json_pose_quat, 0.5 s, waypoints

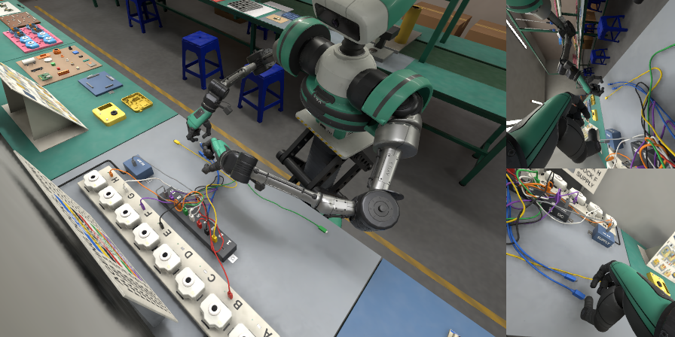R 431 -280 36, -1 1 -100, 100 3 -1, 8, tips 18 30 106, 18 63 107, 6 43 74, -10 40 66, -22 39 59. L 510 -44 163, 56 -53 -64, 63 77 -8, 11, tips 17 -29 106, 17 -66 107, 6 -43 74, -10 -40 66, -21 -39 60. Base. Camera 721 516 796, -39 -55 -74, -85 52 6
{"right": {"position": [0.431, -0.280, 0.036], "rotation": [0.006, -0.696, -0.718, -0.001], "gripper": 0.008, "thumb": [0.018, 0.030, 0.106], "index": [0.018, 0.063, 0.107], "middle": [0.006, 0.043, 0.074], "ring": [-0.010, 0.040, 0.066], "little": [-0.022, 0.039, 0.059]}, "left": {"position": [0.510, -0.044, 0.163], "rotation": [0.385, 0.289, 0.858, -0.178], "gripper": 0.011, "thumb": [0.017, -0.029, 0.106], "index": [0.017, -0.066, 0.107], "middle": [0.006, -0.043, 0.074], "ring": [-0.010, -0.040, 0.066], "little": [-0.021, -0.039, 0.060]}, "base": [0.000, 0.000, 0.000]}

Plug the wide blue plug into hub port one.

{"right": {"position": [0.432, -0.281, -0.009], "rotation": [0.004, -0.696, -0.718, 0.003], "index": [0.018, 0.063, 0.108], "middle": [0.006, 0.043, 0.075], "little": [-0.021, 0.039, 0.059]}, "left": {"index": [0.017, -0.065, 0.107], "ring": [-0.010, -0.041, 0.066]}}
